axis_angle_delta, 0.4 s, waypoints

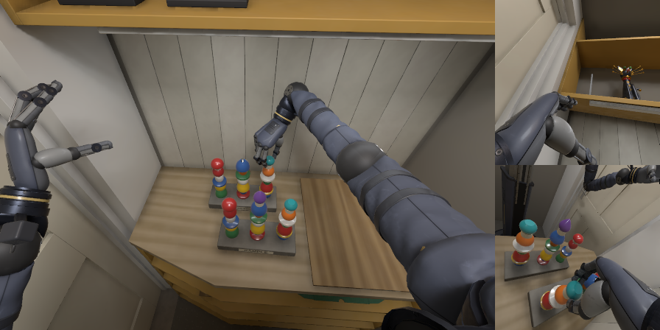R 619 -220 246, 0 0 -100, -41 91 0, 32, tips 14 22 125, 24 70 126, 7 69 125, -10 40 66, -21 39 60. L 517 184 553, 72 -69 -3, -41 -39 -82, 96, tips 15 12 123, 21 -106 124, 4 -106 125, -13 -107 122, -28 -104 102. Camera 127 -19 788, 66 -17 -73, -25 -97 0

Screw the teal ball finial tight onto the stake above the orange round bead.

right position: 0.0 -0.1 -0.2; rotation: -0.01 0.00 -1.00 28.2; gripper: 1.6; thumb: 0.2 1.0 -0.3; index: -0.1 -0.5 -0.2; middle: -0.1 -0.3 -0.2; ring: 0.0 0.0 -0.5; little: 0.1 0.1 -0.4
left position: 0.0 -0.1 0.0
